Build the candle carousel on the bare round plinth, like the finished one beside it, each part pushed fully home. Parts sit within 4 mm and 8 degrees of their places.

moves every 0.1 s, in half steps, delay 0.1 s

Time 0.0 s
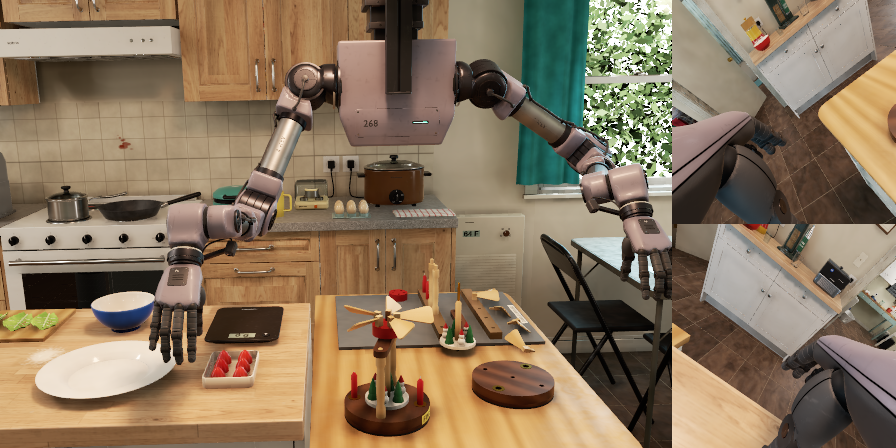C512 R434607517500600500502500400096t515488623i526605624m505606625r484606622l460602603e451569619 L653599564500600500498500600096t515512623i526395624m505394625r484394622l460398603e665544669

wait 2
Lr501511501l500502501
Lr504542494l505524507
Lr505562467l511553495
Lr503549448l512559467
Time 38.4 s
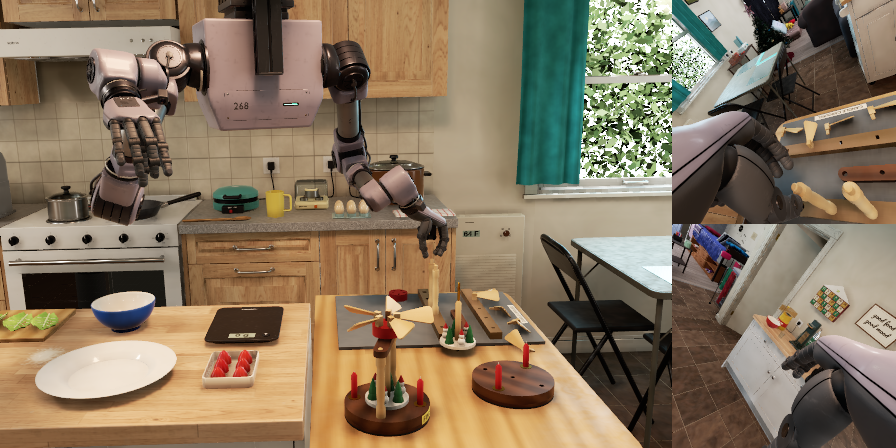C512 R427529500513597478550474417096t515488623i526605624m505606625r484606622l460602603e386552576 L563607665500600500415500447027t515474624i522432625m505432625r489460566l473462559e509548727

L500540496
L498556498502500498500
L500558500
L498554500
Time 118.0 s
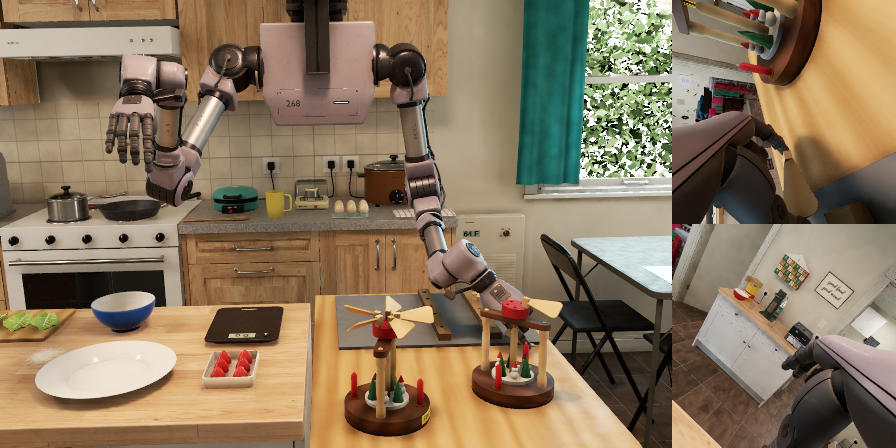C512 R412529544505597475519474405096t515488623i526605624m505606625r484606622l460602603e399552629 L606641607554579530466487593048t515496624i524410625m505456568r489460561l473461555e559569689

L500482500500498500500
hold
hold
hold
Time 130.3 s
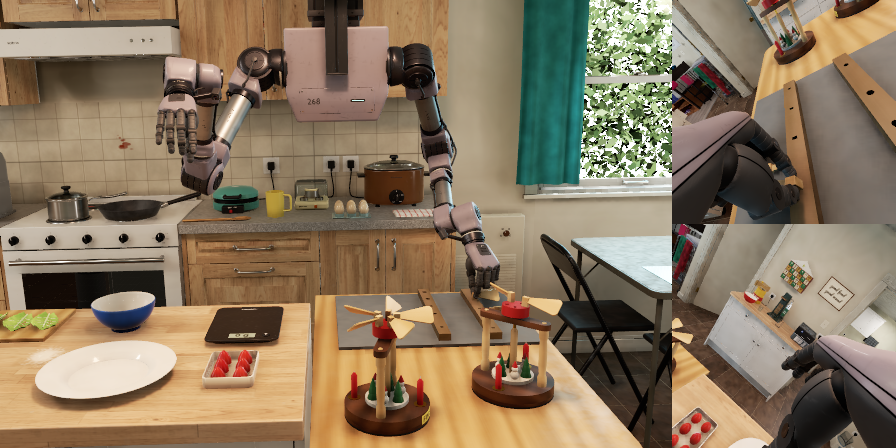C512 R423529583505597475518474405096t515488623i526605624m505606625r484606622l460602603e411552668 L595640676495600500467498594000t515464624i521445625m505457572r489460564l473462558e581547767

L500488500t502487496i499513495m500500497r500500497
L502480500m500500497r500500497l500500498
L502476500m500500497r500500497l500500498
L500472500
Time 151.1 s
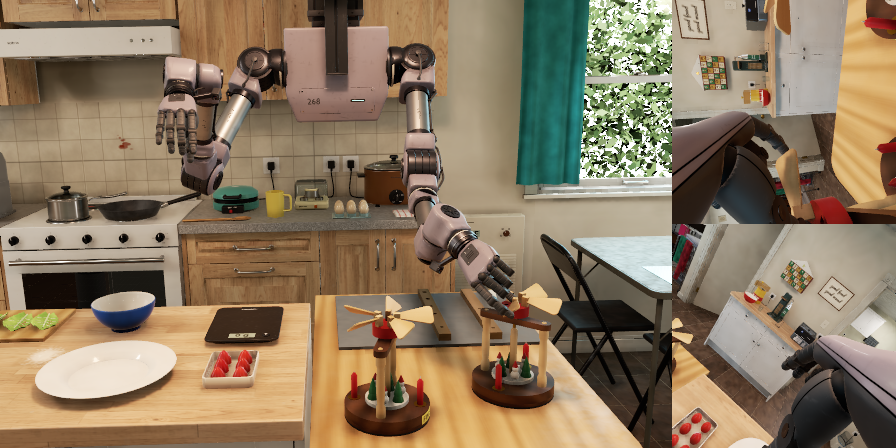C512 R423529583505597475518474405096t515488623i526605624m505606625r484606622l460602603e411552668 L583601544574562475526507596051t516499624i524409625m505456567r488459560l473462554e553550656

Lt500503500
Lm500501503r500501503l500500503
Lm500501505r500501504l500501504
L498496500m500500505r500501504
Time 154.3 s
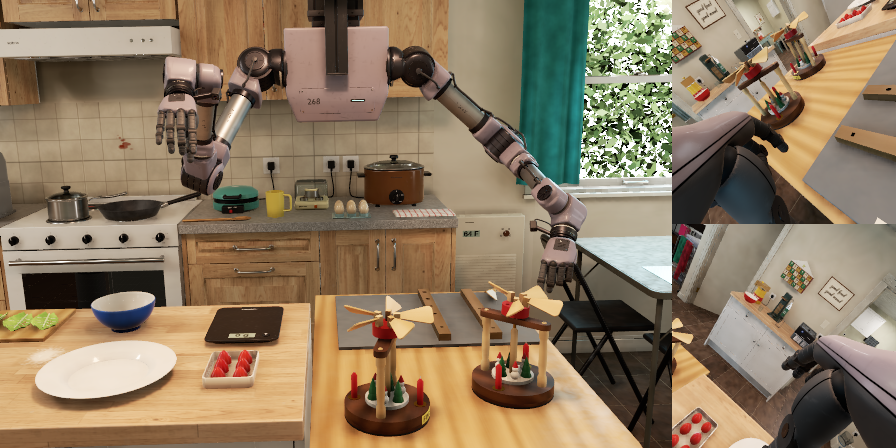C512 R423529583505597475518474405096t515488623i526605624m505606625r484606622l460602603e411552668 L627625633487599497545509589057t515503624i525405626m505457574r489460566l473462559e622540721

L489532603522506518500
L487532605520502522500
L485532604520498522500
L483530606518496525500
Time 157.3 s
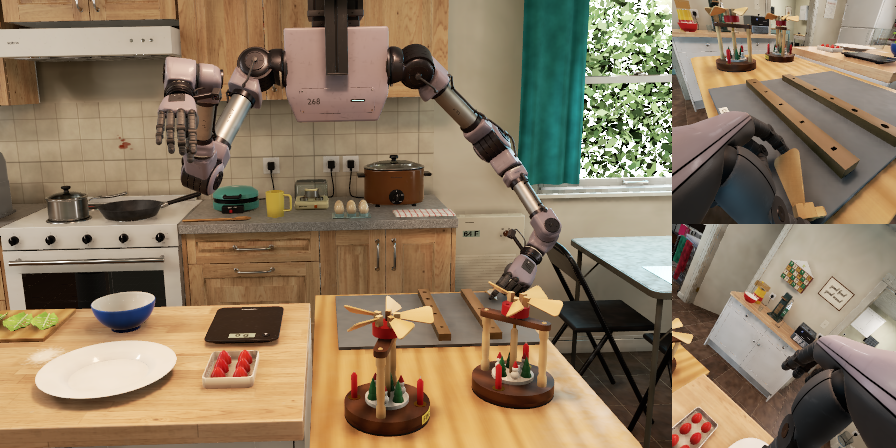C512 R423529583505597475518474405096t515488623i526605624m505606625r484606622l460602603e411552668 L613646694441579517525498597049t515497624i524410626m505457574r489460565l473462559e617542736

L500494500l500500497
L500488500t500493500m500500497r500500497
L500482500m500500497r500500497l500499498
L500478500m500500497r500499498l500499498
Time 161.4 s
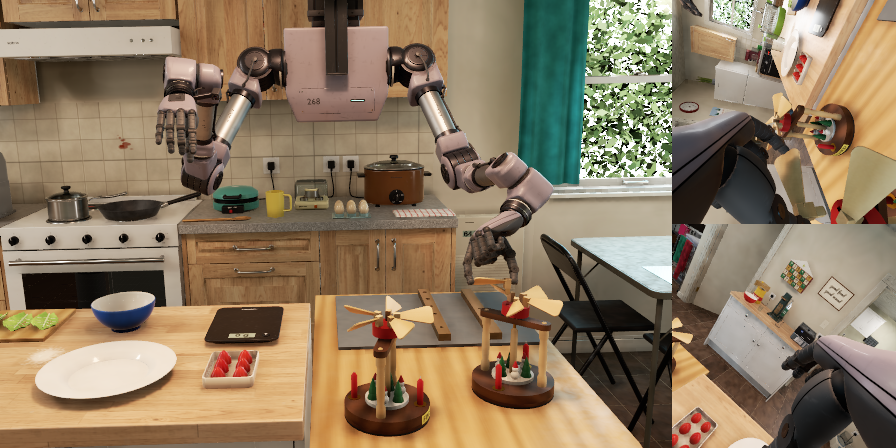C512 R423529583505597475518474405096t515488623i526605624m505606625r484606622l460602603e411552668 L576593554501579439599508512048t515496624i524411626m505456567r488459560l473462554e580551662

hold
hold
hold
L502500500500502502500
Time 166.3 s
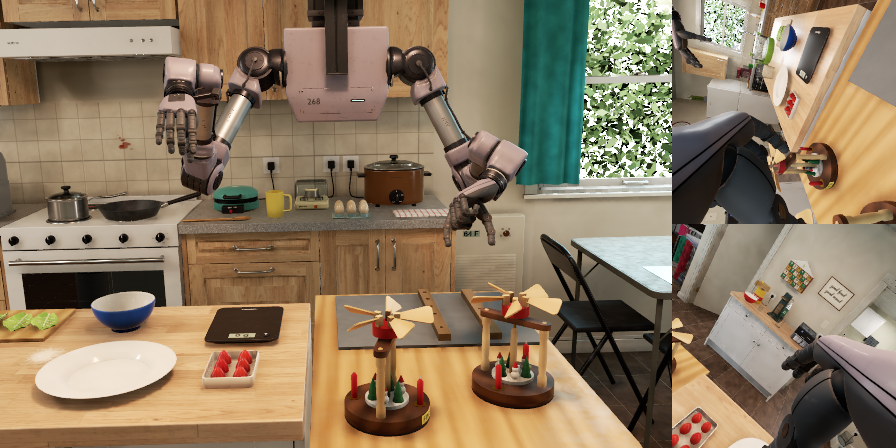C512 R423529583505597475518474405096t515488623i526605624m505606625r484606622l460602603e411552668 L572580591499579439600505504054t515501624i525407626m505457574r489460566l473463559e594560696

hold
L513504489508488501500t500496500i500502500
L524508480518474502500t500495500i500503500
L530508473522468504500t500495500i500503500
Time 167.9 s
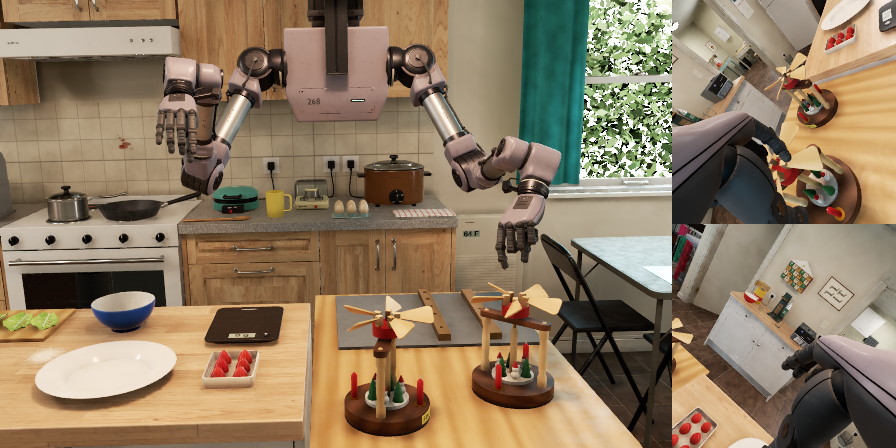C512 R423529583505597475518474405096t515488623i526605624m505606625r484606622l460602603e411552668 L596589575506600493566502575031t515485624i523422626m505457574r489460566l473463559e590553672

L532522479513472513500t500497500i500506500
L521528486509480509500t500496500i500506500
L510532495t500496500i500506500
L500536500t500496500i500506500
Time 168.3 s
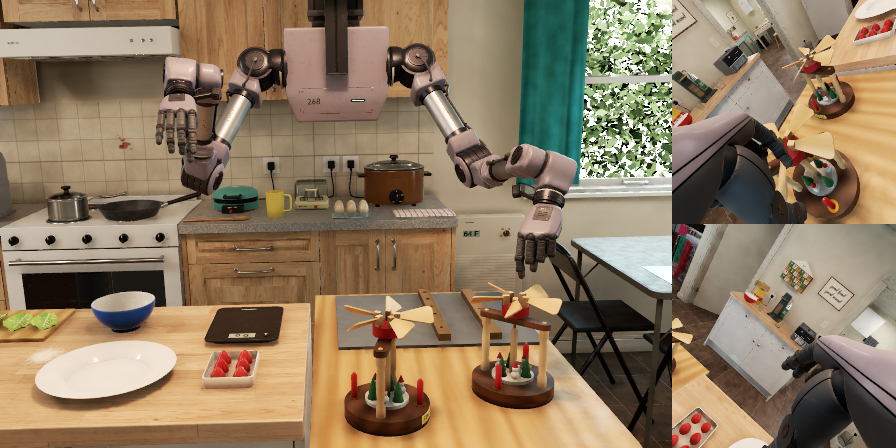C512 R423529583505597475518474405096t515488623i526605624m505606625r484606622l460602603e411552668 L600594573499600500554501584023t515481624i523430626m505457574r489460566l473463559e591550668

L498532500t499496500i499506500
L500520500t499496500i499507500
L500508500t500496500i500507500
Lt500495500i499507500
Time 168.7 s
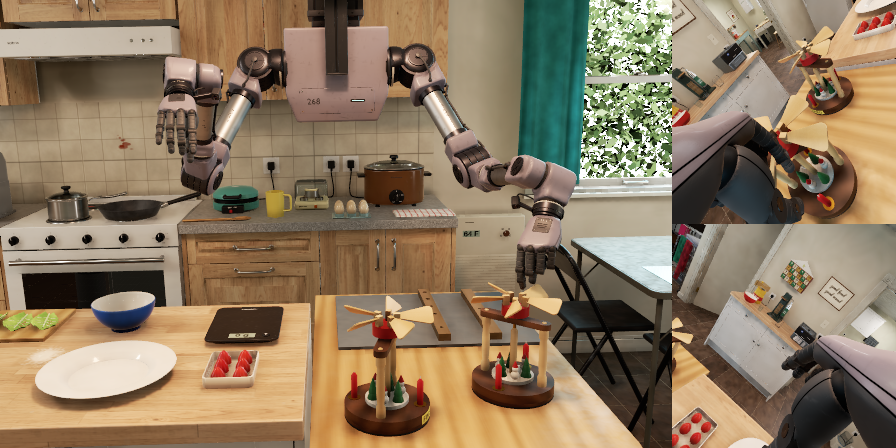C512 R423529583505597475518474405096t515488623i526605624m505606625r484606622l460602603e411552668 L600599573499600500554501584014t515476624i522438626m505457574r489460566l473463559e590551668

Lt500495500i499506499
Lt500495500
Lt500495500
Lt500495500i500501500
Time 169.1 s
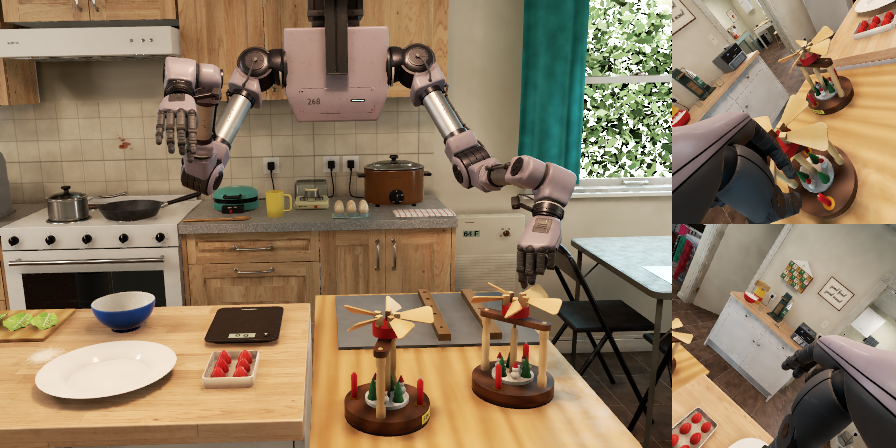C512 R423529583505597475518474405096t515488623i526605624m505606625r484606622l460602603e411552668 L600599573500600500554501584005t515470625i521444625m505457574r489460566l473463559e589551668

Lt500495500
Lt500495500
Lt500497499i500502499
L506500496500508500500t500499500i500500501
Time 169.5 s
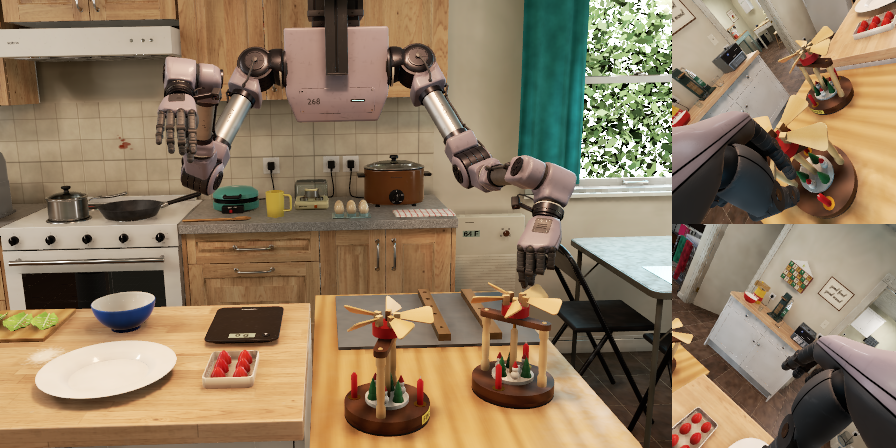C512 R423529583505597475518474405096t515488623i526605624m505606625r484606622l460602603e411552668 L600599573500600500554501584000t515465624i521445625m505457574r489460566l473463559e589551668

L513500489500522498500t500498500i500501500
L517496487500526498500t501495499i500504499m500500498r500500498l500500498
L513496489500522500500t500499500i500500499m500500501r500501500l500500501
L508500495500514500500i500498500m500500501r500500501l500500501
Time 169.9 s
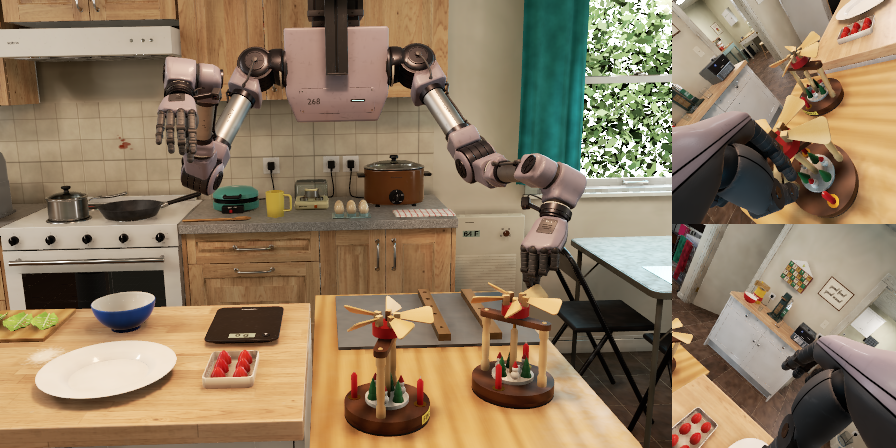C512 R423529583505597475518474405096t515488623i526605624m505606625r484606622l460602603e411552668 L603599570500600500566500575000t515461624i521447625m505457573r489460565l473463559e591545661

L506500496500510500500i500497501r500500501l500500501
L506500496500508500500
L506498496500508500500
L504500498502506500500
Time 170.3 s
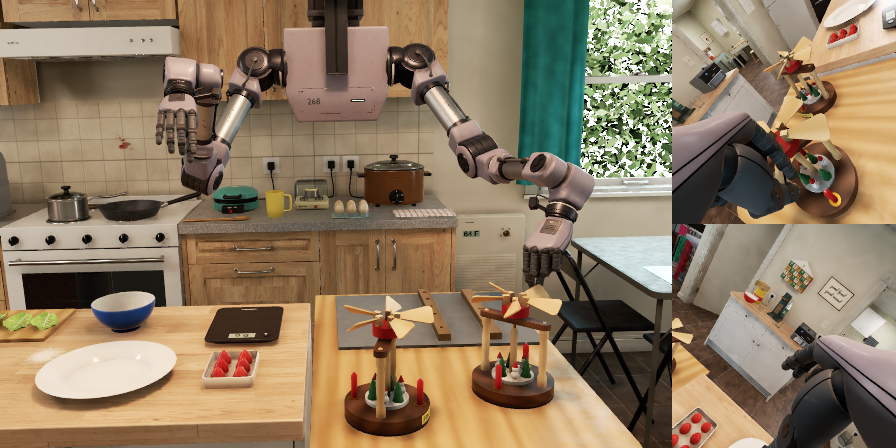C512 R423529583505597475518474405096t515488623i526605624m505606625r484606622l460602603e411552668 L604599570500600499571500570000t515463624i521444626m505457574r489460566l473463560e591542658

hold
L498500500500496500500
L495500506500488500500
L493490509500488500500
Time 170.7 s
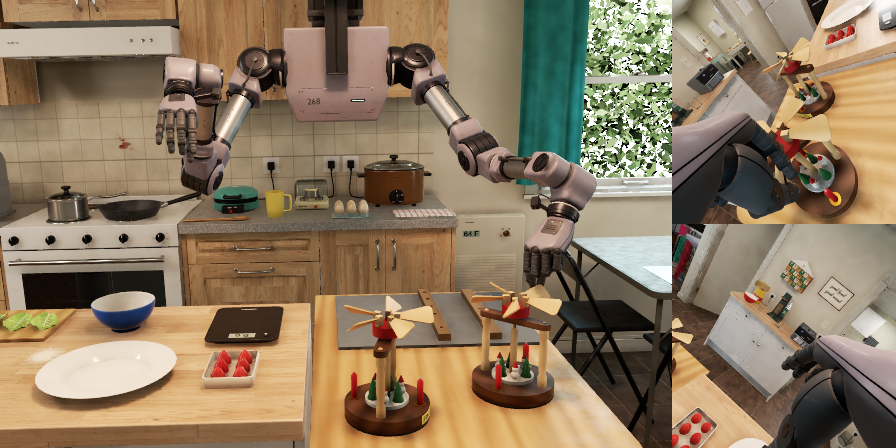C512 R423529583505597475518474405096t515488623i526605624m505606625r484606622l460602603e411552668 L604599570500600500569500572000t515463624i521444626m505457574r489460566l473463560e591543658

L494472504
L500456500500498500500
L500452500
L500462500
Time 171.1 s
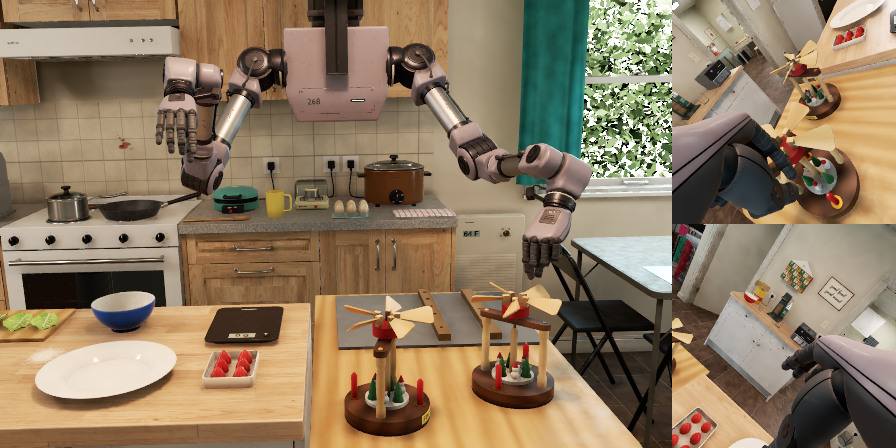C512 R423529583505597475518474405096t515488623i526605624m505606625r484606622l460602603e411552668 L603591571500600500567500574000t515463624i521444626m505457574r489460566l473463560e592544661

hold
hold
hold
hold
hold
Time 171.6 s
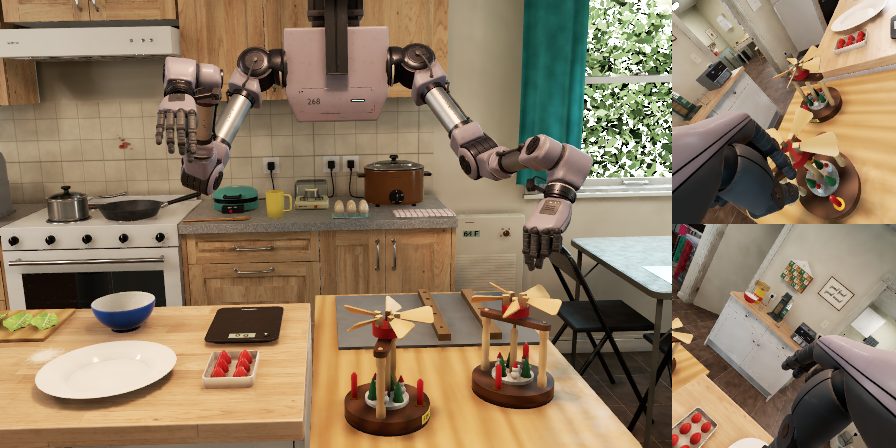C512 R423529583505597475518474405096t515488623i526605624m505606625r484606622l460602603e411552668 L603589570500600500567500574000t515463624i521444626m505457574r489460566l473463560e593544661

L487484539
L475466578t500502500i500498500
L469462605500500500500t500505500i501495500
L468462601t500508500i501492500
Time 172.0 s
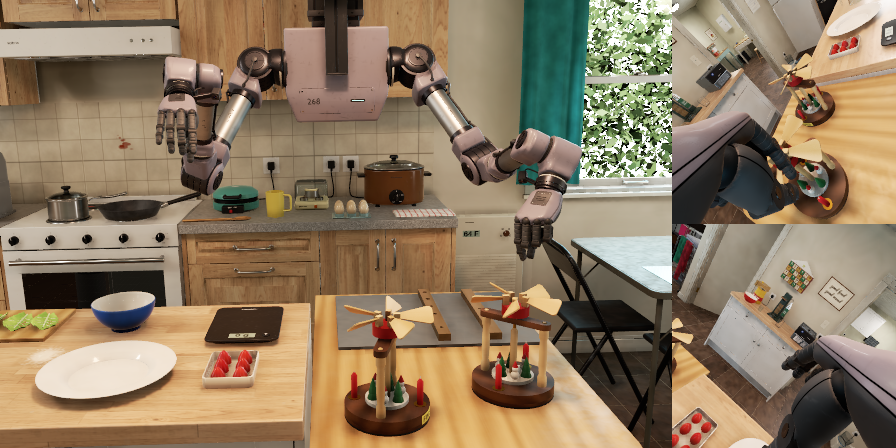C512 R423529583505597475518474405096t515488623i526605624m505606625r484606622l460602603e411552668 L599583583501600500567500574001t515465624i521442626m505457574r489460566l473463560e598551676

L468462601t500510500i501490500
L468464595t500511500i501489500
L477476562t500511500i501489500
Lt500511500i501489500
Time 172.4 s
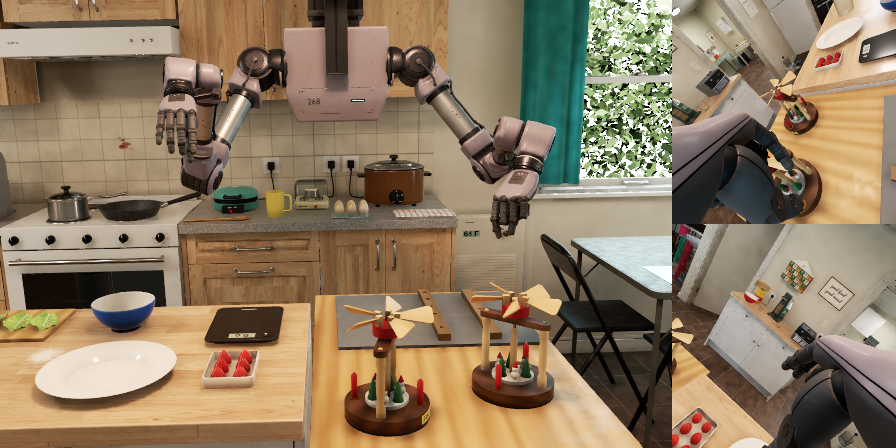C512 R423529583505597475518474405096t515488623i526605624m505606625r484606622l460602603e411552668 L593576601501600499567500574020t515478624i523429626m505457574r489460566l473463560e609551695

Lt500508500
hold
hold
hold
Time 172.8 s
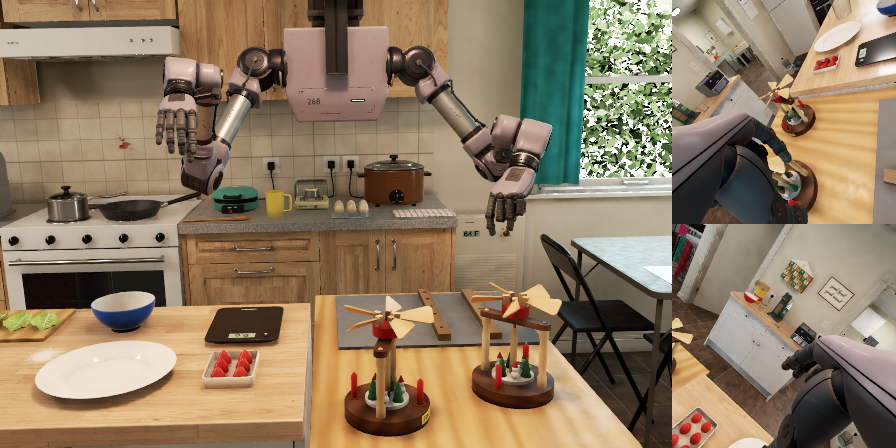C512 R423529583505597475518474405096t515488623i526605624m505606625r484606622l460602603e411552668 L593576601500600500567500574031t515485624i523422626m505457574r489460566l473463560e610550695

hold
hold
hold
hold
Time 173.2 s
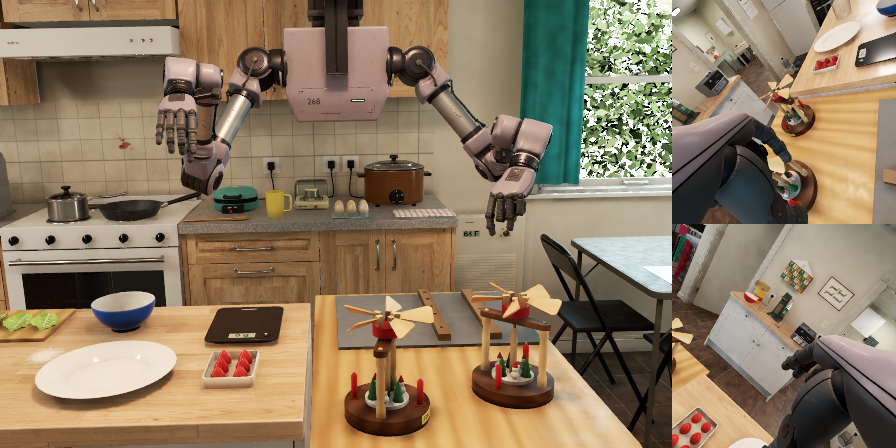C512 R423529583505597475518474405096t515488623i526605624m505606625r484606622l460602603e411552668 L593576601500600500567500574031t515485624i523422626m505457574r489460566l473463560e610550695

hold
hold
hold
hold
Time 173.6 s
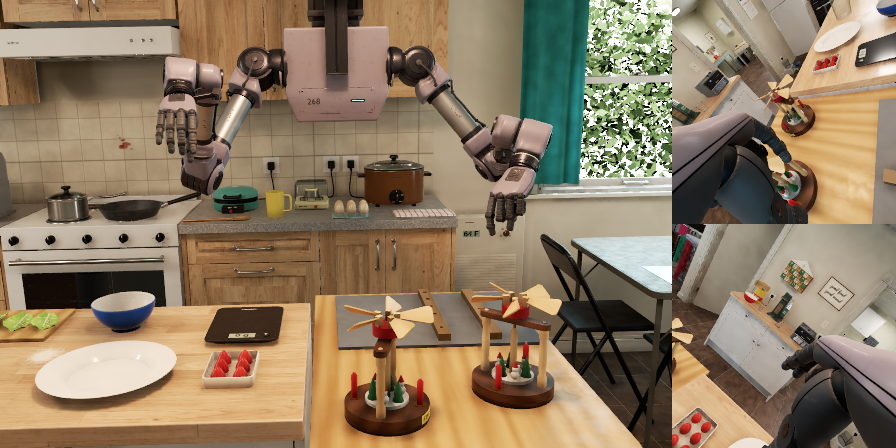C512 R423529583505597475518474405096t515488623i526605624m505606625r484606622l460602603e411552668 L593576601500600500567500574031t515485624i523422626m505457574r489460566l473463560e610550695

done
